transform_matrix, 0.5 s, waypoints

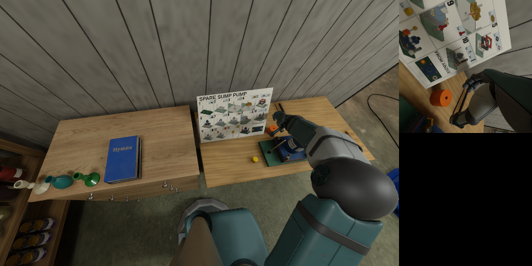R 450 584 982, 44 -2 -90, 4 100 -1, 66, tips 15 6 124, 24 87 125, 6 87 125. Base. Head 83 62. Camera -52 237 1635, 6 47 -88, 99 -12 0
matrix: -0.895 0.039 0.444 0.450 0.033 0.999 -0.022 0.584 -0.444 -0.006 -0.896 0.982; gripper: 0.066; thumb: 0.015 0.006 0.124; index: 0.024 0.087 0.125; middle: 0.006 0.087 0.125
base: 0.000 0.000 0.000
head: 1.451 1.081

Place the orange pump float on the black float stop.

matrix: -0.891 0.041 0.452 0.468 0.036 0.999 -0.019 0.604 -0.452 -0.001 -0.892 0.932
